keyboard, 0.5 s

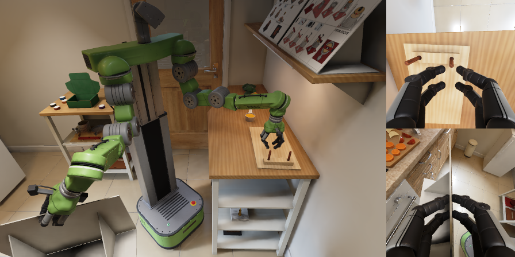R -459 539 370, -69 72 -5, -28 -20 94, 0, tips 18 -6 145, 18 8 145, -18 8 146, -18 -5 146. L 369 681 850, 0 100 0, -100 0 10, 20, tips 19 18 146, 18 -18 147, -18 -18 147, -18 18 146. Base. Camera 1662, -3 55 83, 100 5 0

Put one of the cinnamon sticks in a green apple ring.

L> f28 x1
